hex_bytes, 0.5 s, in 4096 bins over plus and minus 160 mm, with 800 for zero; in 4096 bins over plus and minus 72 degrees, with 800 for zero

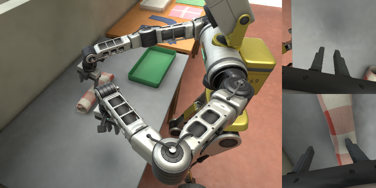R -288 698 746, -24 96 10, 89 27 -38, 75. L -114 642 416, -1 100 0, -92 0 39, 23. Base. Camera 1582, -1 72 69, 100 1 0

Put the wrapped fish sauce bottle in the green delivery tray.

8038957E47AE7FA802345800800800800800800C99800800800
